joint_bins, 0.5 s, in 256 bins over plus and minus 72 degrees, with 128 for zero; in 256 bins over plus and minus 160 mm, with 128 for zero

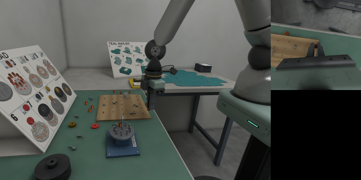R joints 7 30 -3 126 5 25 -28, 439 -67 857, 0 0 -100, -25 97 0, 11. Torso joints 530. Base. Camera 588 476 1133, -14 -93 -35, -99 14 4

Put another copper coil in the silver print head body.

123 128 137 114 118 142 114 19 128 128 128 128
